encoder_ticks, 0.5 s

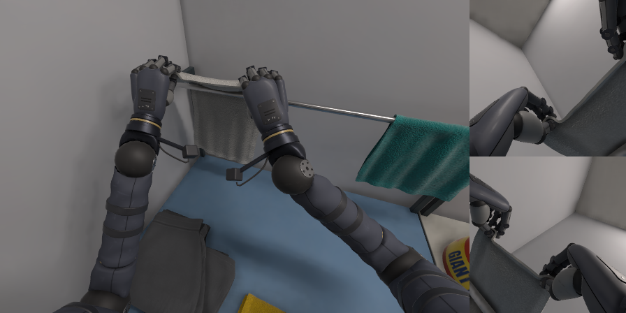R joints 41 23 -45 124 -43 -41 48, 570 -28 1285, 99 14 -3, -1 31 95, 0, tips 16 41 124, 22 53 126, 5 51 125, -13 47 122, -27 49 109. L joints 26 8 -11 119 -10 -20 14, 617 144 1289, 99 -11 -3, -2 11 -99, 0, tips 16 -43 123, 24 -55 125, 5 -53 124, -12 -49 121, -28 -51 109. Torso joints 744. Base. Head 0 42. Camera 134 0 1463, 74 0 -67, 0 -100 0
2516,2306,1532,3457,1556,1579,2597,0,16,41,124,22,53,126,5,51,125,-13,47,122,-27,49,109,2346,2135,1919,3407,1933,1826,2207,0,16,-43,123,24,-55,125,5,-53,124,-12,-49,121,-28,-51,109,744,0,0,2048,2048,2526

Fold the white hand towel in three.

2509,2307,1530,3458,1545,1581,2604,0,19,73,106,19,34,117,5,41,120,-13,47,122,-27,49,109,2339,2137,1917,3407,1918,1833,2222,1,20,-72,107,19,-36,117,5,-46,121,-12,-49,121,-27,-52,109,766,0,0,2048,2048,2526
